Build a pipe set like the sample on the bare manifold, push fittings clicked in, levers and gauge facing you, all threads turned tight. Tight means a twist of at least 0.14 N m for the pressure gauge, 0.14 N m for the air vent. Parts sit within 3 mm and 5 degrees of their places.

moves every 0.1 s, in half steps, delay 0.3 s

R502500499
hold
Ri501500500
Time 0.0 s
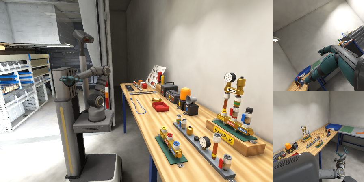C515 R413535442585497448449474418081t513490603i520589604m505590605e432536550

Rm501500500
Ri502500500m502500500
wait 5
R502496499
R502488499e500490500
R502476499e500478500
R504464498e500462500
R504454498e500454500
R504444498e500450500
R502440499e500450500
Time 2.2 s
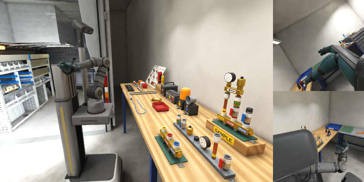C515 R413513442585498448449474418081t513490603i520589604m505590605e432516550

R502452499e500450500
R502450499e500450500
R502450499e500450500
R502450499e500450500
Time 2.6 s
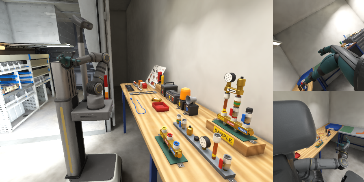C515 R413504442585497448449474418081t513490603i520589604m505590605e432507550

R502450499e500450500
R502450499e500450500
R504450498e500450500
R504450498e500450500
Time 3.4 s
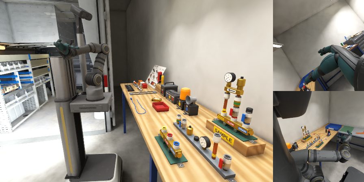C515 R413487442585498448449474418081t513490603i520589604m505590605e432489550

hold
hold
hold
hold
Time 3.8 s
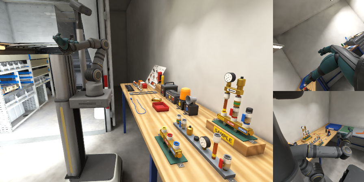C515 R413481442585497448449474418081t513490603i520589604m505590605e432483550

hold
B500498500
B500492501
R503498496 B501485502
B501478503
B502471504
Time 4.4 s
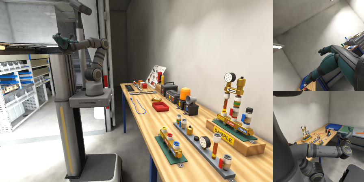C515 R413481442585497448449474418081t513490603i520589604m505590605e432483549

B502464505
B502458505
B502453506
B503447507
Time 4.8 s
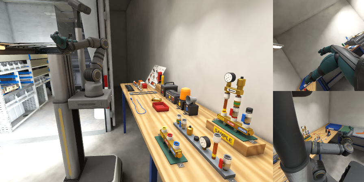C515 R414481432586497449450474418081t513490603i520589604m505590605e432483538

B503442508
B503437508
B503433508
B504430509
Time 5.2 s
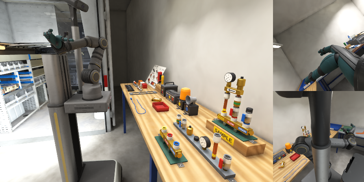C515 R418481412587497450451474417081t513490603i520589604m505590605e434483517

B504427509
B504425510
B504423510
B505422510
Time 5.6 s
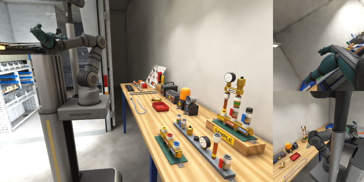C515 R423481385588497452454474415081t513490603i520589604m505590605e437483490

B505422510
B504423510
B504424510
B504425510
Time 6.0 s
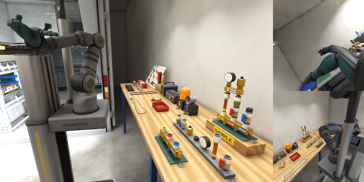C515 R429481358589497455456474414081t513490603i520589604m505590605e440483468

B504427509
B504430509
B504433508
B503437508
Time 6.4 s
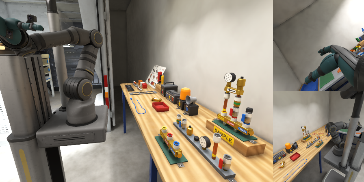C515 R438481325590497457458474413081t513490603i520589604m505590605e446483431

B503442507
B503447507
B503453506
B502459506
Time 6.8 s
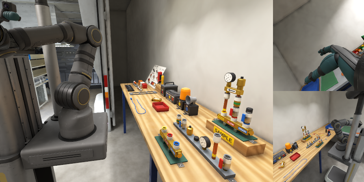C515 R446481299591498460460474412081t513490603i520589604m505590605e451483406

B501465505
B501471504
B501478503
B501485502
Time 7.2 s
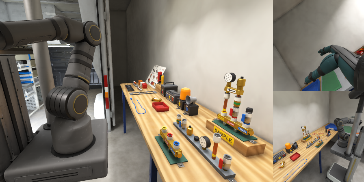C515 R452481281592498461462474411081t513490603i520589604m505590605e454483389

B500492501
hold
hold
hold
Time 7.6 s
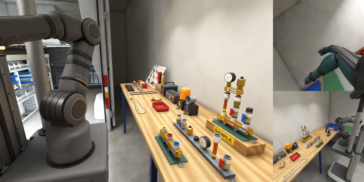C515 R454481273592498462463474411081t513490603i520589604m505590605e456483383

hold
hold
R504500498
R512502497501496502500
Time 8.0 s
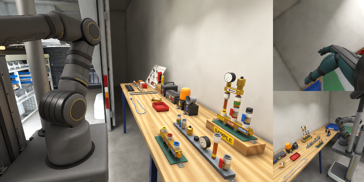C515 R454481273592497462463474411081t513490603i520589604m505590605e456483383

R523508493503492505500
R540516490504486509500e481492491
R557522489504480514500e470490488
R576530487504474518500e463486482
R594536489504468522500e460484472
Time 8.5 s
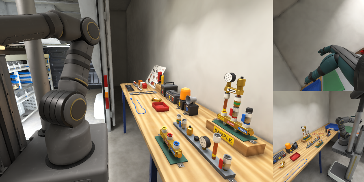C515 R457482272594500466467474409081t513490603i520589604m505590605e455482382

R612544494506460526500e457482465
R628552504503454530500e457480456
R643560517502448532500e459480446
R655566534497442537500e465480439
